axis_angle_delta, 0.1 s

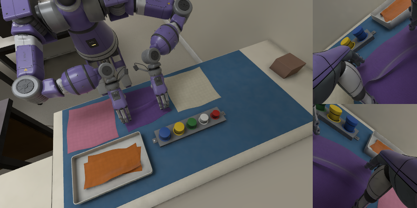R 445 61 34, 1 0 -100, 100 -1 1, 96, tips 15 -12 123, 21 101 126, 4 107 125, -13 106 122. L 442 240 34, 0 0 -100, -100 1 0, 96, tips 15 12 123, 21 -106 124, 4 -106 125, -12 -107 122. Base. Camera 869 133 674, -53 11 -84, 34 94 -9

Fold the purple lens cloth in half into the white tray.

right position: 0.4 0.1 0.0; rotation: 0.16 -0.99 -0.01 0.5; thumb: 0.0 0.0 0.0; index: 0.0 0.4 -0.2; middle: 0.0 0.0 0.0; ring: 0.0 0.0 0.0
left position: 0.2 0.1 0.0; rotation: -0.11 0.99 0.00 0.5; thumb: 0.0 -0.1 0.0; index: 0.0 0.0 0.0; middle: 0.0 0.0 0.0; ring: 0.0 0.0 0.0
base: 0.0 0.0 0.0
